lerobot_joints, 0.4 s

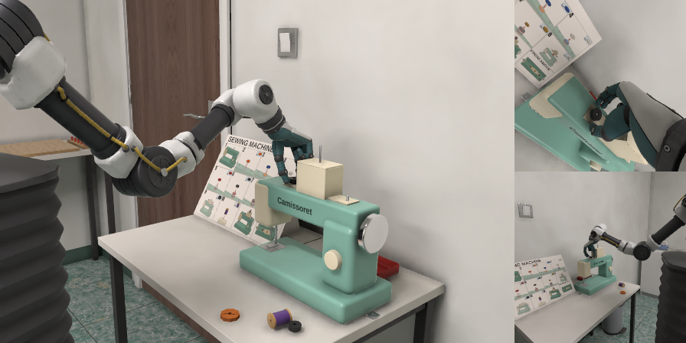R joints 38 10 77 -9 -80 3, 610 -371 258, -5 -23 -97, 98 -22 0, 40, tips 15 19 124, 23 75 125, 6 74 125, -10 40 65, -21 39 59. Torso joints 400. Base. Camera -429 -879 559, 84 49 -24, 51 -86 1
{"j1.pos": 38.5, "j2.pos": 10.0, "j3.pos": 77.3, "j4.pos": -8.7, "j5.pos": -79.8, "j6.pos": 3.1, "grip.pos": 42, "thumb_x.pos": 14.9, "thumb_y.pos": 19.0, "thumb_z.pos": 124.3, "index_x.pos": 23.3, "index_y.pos": 74.7, "index_z.pos": 125.1, "middle_x.pos": 6.4, "middle_y.pos": 74.3, "middle_z.pos": 125.5, "ring_x.pos": -9.9, "ring_y.pos": 40.0, "ring_z.pos": 65.1, "little_x.pos": -21.4, "little_y.pos": 39.2, "little_z.pos": 59.5, "t1.pos": 400.0, "forward.pos": 0.0, "left.pos": 0.0, "turn_left.pos": 0.0}

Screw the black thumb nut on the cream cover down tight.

{"j1.pos": 36.6, "j2.pos": 15.3, "j3.pos": 81.7, "j4.pos": 8.4, "j5.pos": -79.1, "j6.pos": -14.5, "grip.pos": 42, "thumb_x.pos": 14.7, "thumb_y.pos": 18.3, "thumb_z.pos": 124.3, "index_x.pos": 23.1, "index_y.pos": 74.8, "index_z.pos": 125.1, "middle_x.pos": 6.4, "middle_y.pos": 74.2, "middle_z.pos": 125.5, "ring_x.pos": -9.9, "ring_y.pos": 40.0, "ring_z.pos": 65.9, "little_x.pos": -20.8, "little_y.pos": 39.1, "little_z.pos": 59.1, "t1.pos": 400.1, "forward.pos": 0.2, "left.pos": 0.1, "turn_left.pos": 0.0}
